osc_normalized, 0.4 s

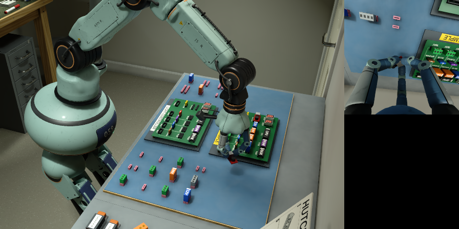R 538 -134 948, 0 0 -100, 34 94 0, 8, tips 0 -14 146, 6 4 145, -13 9 146. Base. Camera 687 -1028 1684, -28 78 -56, 94 35 1

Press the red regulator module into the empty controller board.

[-0.321, 0.481, 0.002, 0.007, 0.004, -0.289, 1.00, 0.000, 0.000, 0.000, 0.000, 0.000, 0.000, 0.000, 0.000, 0.000, 0.000, 0.000, 0.000]
